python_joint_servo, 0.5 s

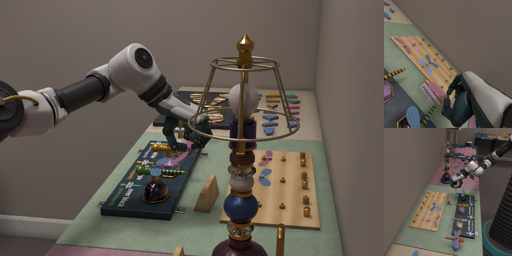R joints -7 36 105 2 -72 58, 406 -473 126, 4 -4 -100, 70 -71 5, 2, tips 17 34 107, 19 56 108, 7 45 63, -11 43 56, -22 42 51. Torso joints 418. Base. Camera -429 -1169 526, 73 61 -30, 64 -77 0
arm.servo_j([-0.122, 0.628, 1.833, 0.042, -1.256, 1.015])
arm.gripper.move(0.002)
arm.move_thumb(0.017, 0.034, 0.107)
arm.move_index(0.019, 0.056, 0.108)
arm.move_middle(0.007, 0.045, 0.063)
arm.move_ring(-0.011, 0.043, 0.056)
arm.move_little(-0.022, 0.042, 0.051)
torso.move(0.418)
base.move(0.000, 0.000, 0.000)

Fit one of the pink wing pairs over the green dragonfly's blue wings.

arm.servo_j([-0.243, 0.456, 2.008, -0.162, -1.316, 1.028])
arm.gripper.move(0.000)
arm.move_thumb(0.017, 0.038, 0.105)
arm.move_index(0.020, 0.051, 0.106)
arm.move_ring(-0.010, 0.042, 0.056)
